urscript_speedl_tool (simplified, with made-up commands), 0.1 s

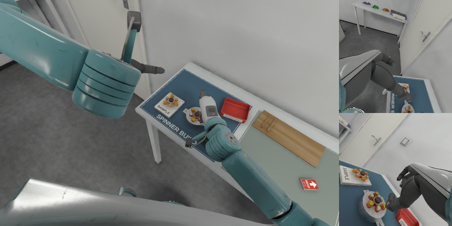R 120 521 371, -2 82 57, -2 -57 82, 29, tips 16 17 107, 16 77 108, 7 44 74. L -75 290 324, 48 59 65, 87 -29 -39, 96, tips 15 12 123, 21 -106 124, 4 -106 125. Base. Camera 626, 0 83 55, 100 0 0

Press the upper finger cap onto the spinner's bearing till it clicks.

right: speedl(in_tool([-0.005, 0.008, -0.054, -0.64, -0.01, 0.00]), a=5)
right: rq_move(180)
right: set_thumb([0.000, 0.000, 0.000])
right: set_index([0.000, 0.000, 0.000])
right: set_middle([0.000, 0.000, 0.000])
left: speedl(in_tool([0.000, 0.000, 0.000, 0.00, 0.00, 0.00]), a=5)
left: rq_move(0)
left: set_thumb([0.000, 0.000, 0.000])
left: set_index([0.000, 0.000, 0.000])
left: set_middle([0.000, 0.000, 0.000])
set_base([0.000, 0.000, 0.00])
